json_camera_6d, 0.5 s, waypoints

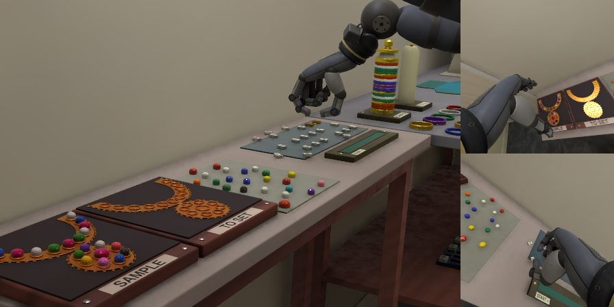R 164 -68 1374, -6 98 21, -88 -15 46, 9, tips 17 30 106, 18 64 108, 6 44 74, -10 40 66, -22 39 59. L -74 -231 855, -4 97 25, 95 11 -29, 96, tips 15 12 123, 21 -106 124, 4 -106 125, -13 -107 122, -28 -104 102. Camera 360, 4 -97 -25
{"right": {"position": [0.164, -0.068, 1.374], "rotation": [-0.477, 0.155, -0.865, -0.877, -0.150, 0.457], "gripper": 0.009, "thumb": [0.017, 0.030, 0.106], "index": [0.018, 0.064, 0.108], "middle": [0.006, 0.044, 0.074], "ring": [-0.010, 0.040, 0.066], "little": [-0.022, 0.039, 0.059]}, "left": {"position": [-0.074, -0.231, 0.855], "rotation": [0.310, -0.226, 0.923, 0.950, 0.112, -0.292], "gripper": 0.096, "thumb": [0.015, 0.012, 0.123], "index": [0.021, -0.106, 0.124], "middle": [0.004, -0.106, 0.125], "ring": [-0.013, -0.107, 0.122], "little": [-0.028, -0.104, 0.102]}}

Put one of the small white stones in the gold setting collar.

{"right": {"position": [0.085, -0.058, 1.323], "rotation": [-0.390, 0.176, -0.904, -0.920, -0.122, 0.373], "gripper": 0.009, "thumb": [0.017, 0.030, 0.106], "index": [0.017, 0.064, 0.108], "middle": [0.006, 0.044, 0.074], "ring": [-0.010, 0.040, 0.066], "little": [-0.022, 0.039, 0.059]}, "left": {"position": [-0.074, -0.231, 0.856], "rotation": [0.310, -0.227, 0.923, 0.950, 0.112, -0.291], "gripper": 0.096, "thumb": [0.015, 0.012, 0.123], "index": [0.021, -0.106, 0.124], "middle": [0.004, -0.106, 0.125], "ring": [-0.013, -0.107, 0.122], "little": [-0.028, -0.104, 0.102]}}
